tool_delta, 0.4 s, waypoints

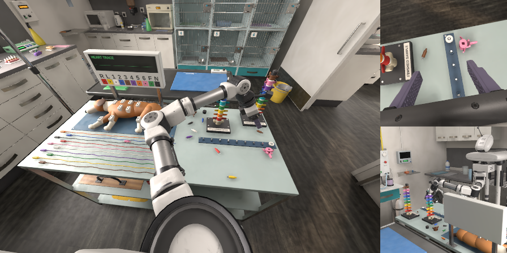R 328 433 458, 59 81 -4, -5 -1 -100, 79. Base. Camera 606, 0 72 69, 100 0 0

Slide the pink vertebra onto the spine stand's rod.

R510514542468499545500 B500500500
